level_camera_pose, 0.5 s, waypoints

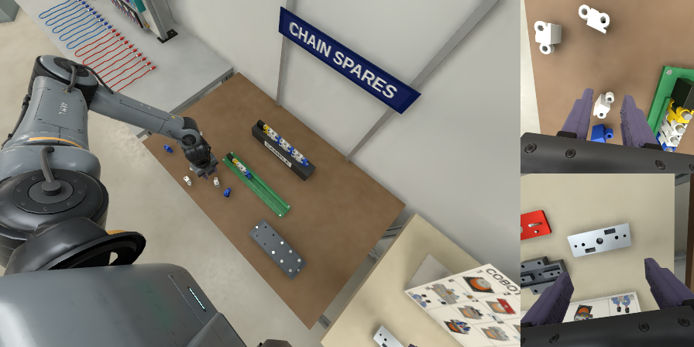R 464 734 -288, 0 100 0, -68 0 73, 94. L -218 845 332, 0 100 0, 75 0 66, 38. Base. Head 47 69. Camera 921, 0 93 36, 100 0 0
R616684178500600500432500573094 L446711333500600500575500566038 B500500500 E500500

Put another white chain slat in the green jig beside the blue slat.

L417714329499600500578500563038
